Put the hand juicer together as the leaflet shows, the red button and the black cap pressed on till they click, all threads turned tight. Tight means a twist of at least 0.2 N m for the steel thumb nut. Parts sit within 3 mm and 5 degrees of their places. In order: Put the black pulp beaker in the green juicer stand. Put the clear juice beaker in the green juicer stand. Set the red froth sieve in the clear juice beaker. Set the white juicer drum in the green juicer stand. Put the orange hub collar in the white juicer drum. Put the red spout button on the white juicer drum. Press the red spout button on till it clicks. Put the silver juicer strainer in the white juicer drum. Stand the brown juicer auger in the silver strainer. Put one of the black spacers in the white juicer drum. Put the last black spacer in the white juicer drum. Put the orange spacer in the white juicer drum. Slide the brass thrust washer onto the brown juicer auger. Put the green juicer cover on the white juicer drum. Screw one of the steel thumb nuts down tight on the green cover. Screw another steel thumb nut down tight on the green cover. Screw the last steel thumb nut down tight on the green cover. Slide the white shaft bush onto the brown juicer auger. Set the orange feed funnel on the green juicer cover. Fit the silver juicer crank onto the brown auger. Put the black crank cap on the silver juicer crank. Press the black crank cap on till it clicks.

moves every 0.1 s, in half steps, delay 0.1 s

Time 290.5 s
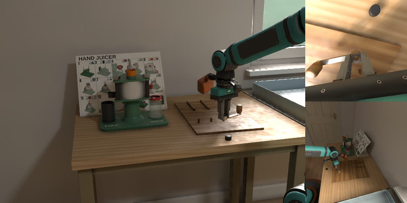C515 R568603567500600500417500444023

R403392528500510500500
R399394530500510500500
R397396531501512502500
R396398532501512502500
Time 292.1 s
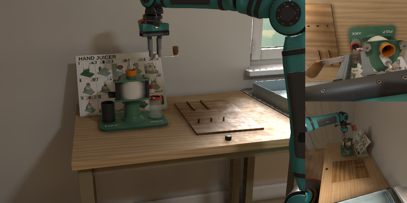C515 R501545588500600500406500466023

R382452536500514500500
R403474528
R434500520500508500500
R465514510
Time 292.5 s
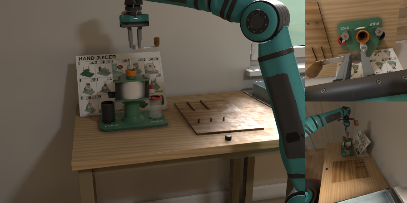C515 R481537593501600500404501473023

R486514504
hold
hold
hold
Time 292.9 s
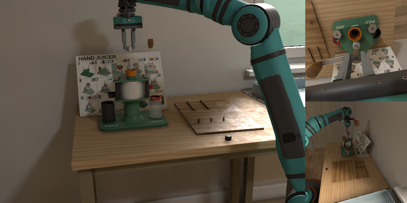C515 R477540595500600500403501475023

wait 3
R504496498
hold
hold
R504510498500506500500
R504526498500510500500
R504542498500512500500
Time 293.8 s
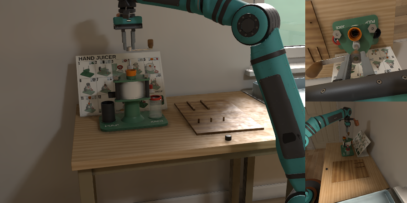C515 R477540595501600500403501476023

R504548498
R504540498
R504530498
R504530498
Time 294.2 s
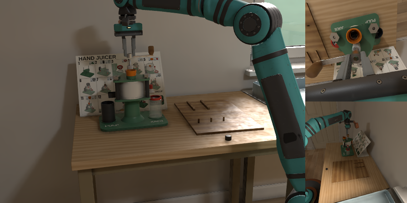C515 R477548595501600500402501480023

R502534499
R501534497500502500500
R501528497
hold
